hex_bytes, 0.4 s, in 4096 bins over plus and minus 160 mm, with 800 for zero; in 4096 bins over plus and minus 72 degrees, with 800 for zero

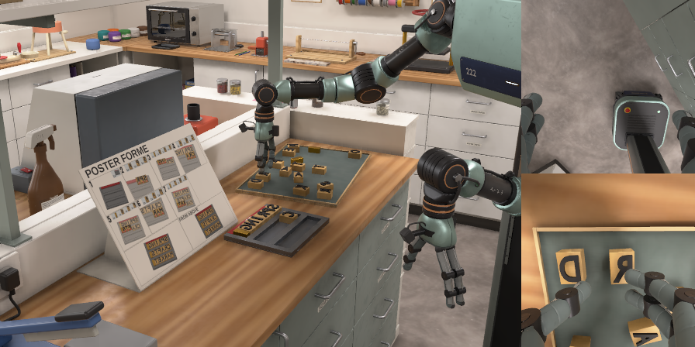R 12 695 1881, 0 100 -1, 32 1 95, 34, tips 0 -26 145, 12 25 147, -12 25 147. L 337 653 1109, 0 100 0, -41 0 91, 126, tips 0 75 145, 12 -74 147, -12 -74 147. Base. Camera 760, 0 36 93, 100 0 0

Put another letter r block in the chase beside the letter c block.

8678A48027FB7F97ECBB8800800800800800800800800800800800800800800800000800800800800800800800800800800800800
